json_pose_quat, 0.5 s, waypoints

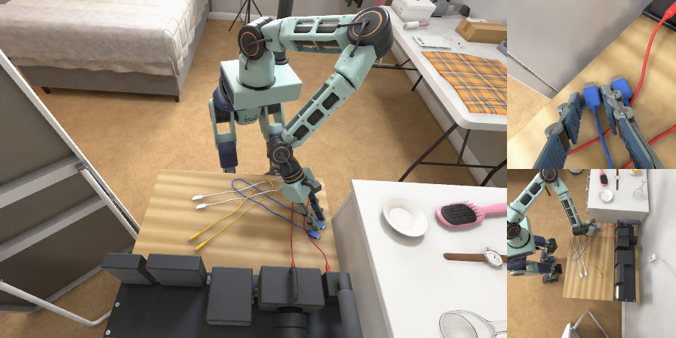R 555 42 25, 51 38 -77, 60 -80 1, 30. Camera 807 -303 735, -57 24 -79, 32 95 6
{"arm": {"position": [0.555, 0.042, 0.025], "rotation": [0.105, -0.892, -0.299, -0.322], "gripper": 0.030}}

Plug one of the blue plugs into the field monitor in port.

{"arm": {"position": [0.555, 0.041, 0.025], "gripper": 0.001}}
